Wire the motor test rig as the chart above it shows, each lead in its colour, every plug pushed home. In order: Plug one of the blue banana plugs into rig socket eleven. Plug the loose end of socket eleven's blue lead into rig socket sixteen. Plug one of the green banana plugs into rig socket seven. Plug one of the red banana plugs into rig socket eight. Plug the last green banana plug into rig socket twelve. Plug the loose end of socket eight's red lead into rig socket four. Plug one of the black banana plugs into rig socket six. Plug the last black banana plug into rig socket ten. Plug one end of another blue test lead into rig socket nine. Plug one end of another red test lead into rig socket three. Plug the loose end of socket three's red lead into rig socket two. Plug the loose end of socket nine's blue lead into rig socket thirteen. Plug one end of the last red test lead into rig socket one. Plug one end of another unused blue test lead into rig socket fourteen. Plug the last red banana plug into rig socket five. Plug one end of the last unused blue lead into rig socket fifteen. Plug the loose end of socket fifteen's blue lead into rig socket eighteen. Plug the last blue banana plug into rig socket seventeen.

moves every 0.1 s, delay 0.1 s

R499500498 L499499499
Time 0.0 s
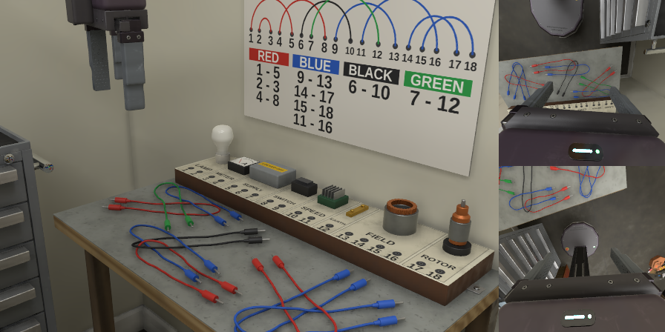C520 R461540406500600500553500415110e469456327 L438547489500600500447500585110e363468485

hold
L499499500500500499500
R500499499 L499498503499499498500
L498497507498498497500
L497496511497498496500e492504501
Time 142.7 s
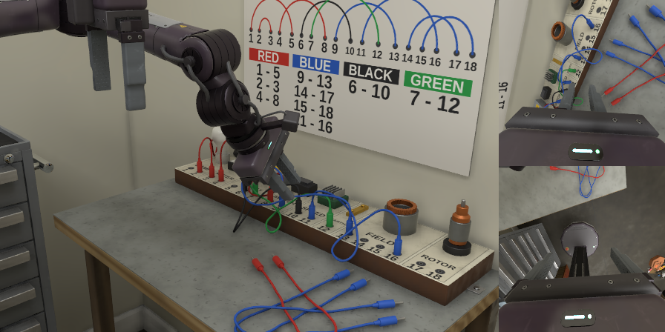C520 R462540406500600500553500415110e469456327 L519595469549581532458554427027e427516489

L477516490509523536500e531479456
L478525492506523534500e530486452
L481534493503521531500e529506452
L486537495501517525500e523522460
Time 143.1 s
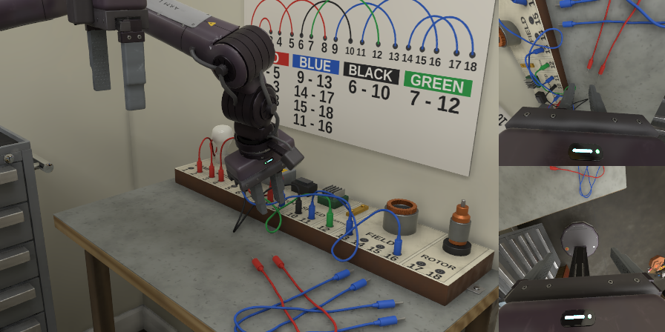C520 R462540406500600500553500415110e469456327 L509603466513593534414528457027e439509472

L490536496500512517500
L493529498499507510500
L495518499499504505500
L497508500500502502500
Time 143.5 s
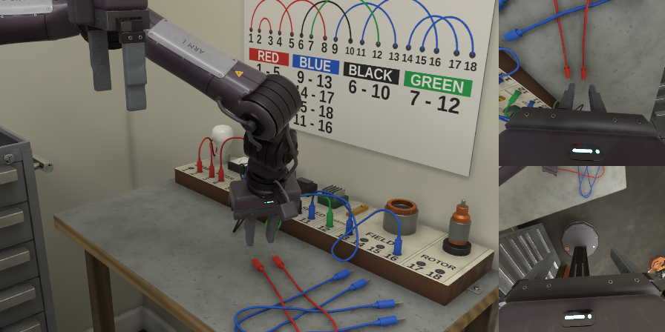C520 R462540406500600500553500415110e469456327 L505618464493594534403502475027e447518458

hold
hold
hold
hold
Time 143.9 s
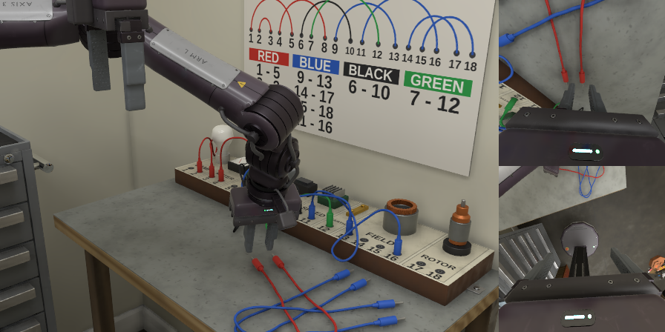C520 R462540406500600500553500415110e469456327 L505620464492594534403500477027e447520457

hold
hold
L498500501
L497500501
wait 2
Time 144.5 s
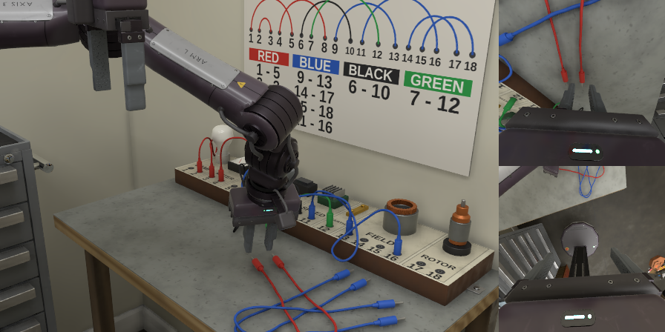C520 R462540406500600500553500415110e469456327 L505620464492594534403500476027e447520457

L499505500
L499512500
L499517500500501500500
L499519500
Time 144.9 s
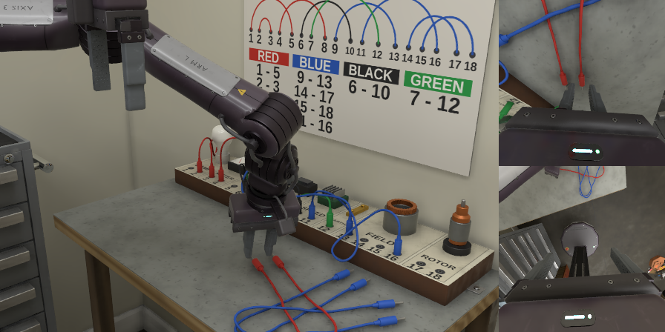C520 R462540406500600500553500415110e469456327 L505624464492594534403500477027e447522456

L499515500
L499509500
L499503500
hold
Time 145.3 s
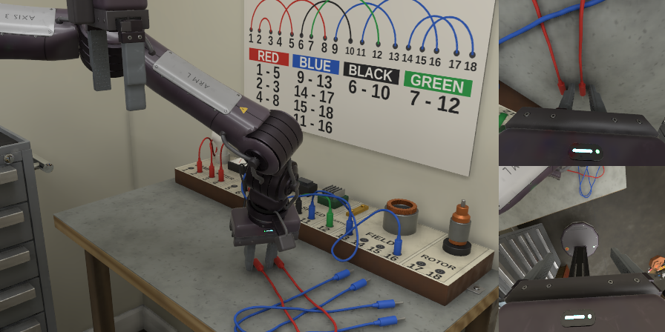C520 R462540406500600500553500415110e469456327 L505630464492594534403500477027e448527454

L498500500
L498500500500500500473
hold
hold
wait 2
